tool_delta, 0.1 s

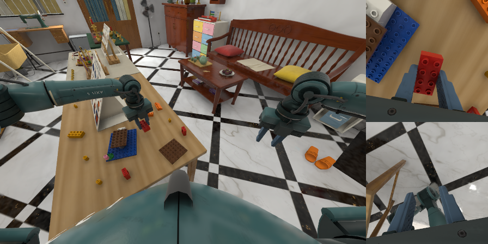R 299 359 256, 0 100 -1, 91 0 -43, 39. L -190 432 399, 0 100 2, 77 -1 64, 31. Base. Head -1 46. Camera 504, 0 72 69, 100 0 0

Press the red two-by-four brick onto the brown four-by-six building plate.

R500500500500500500500 L498482493501499480469 B500500500
